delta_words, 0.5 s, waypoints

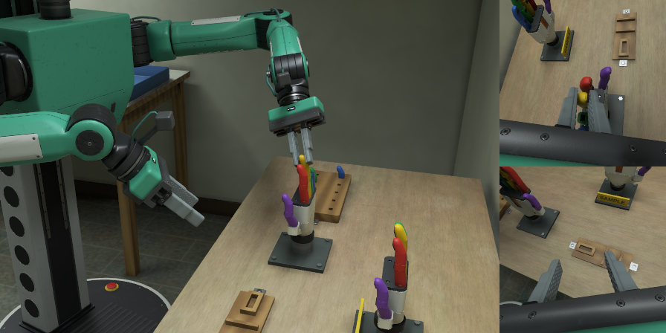R -94 424 814, 69 71 17, 23 0 -97, 58. L 111 422 1029, 11 72 -68, -89 38 26, 15. Base. Camera 1431, 0 39 92, 100 -1 0

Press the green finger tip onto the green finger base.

R right 0 L left 1 up 5 away 4 tipaway 0 open 19 B500500500
